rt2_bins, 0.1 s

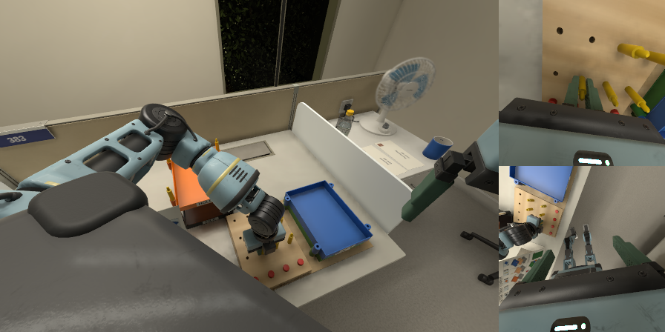R 347 -116 455, 0 0 -100, 0 -100 0, 110. L 364 143 47, 1 1 -100, 79 -61 1, 13. Base. Head 32 44. Camera 128 44 659, 61 38 -69, 53 -85 0

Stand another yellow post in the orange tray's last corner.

0 128 128 128 128 128 128 0 128 128 130 128 128 128 255 128 128 128 128 128
